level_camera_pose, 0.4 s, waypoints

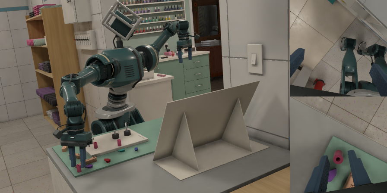R -305 490 1119, -5 99 -13, -93 0 36, 32. L 226 251 1996, 0 100 0, -58 0 -81, 110. Base. Camera 529, -2 22 97, 99 11 0
R424622530495599487407500536032 L556563749500600500442500419110 B500500500

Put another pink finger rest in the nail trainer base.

R424625529495599487407500536032
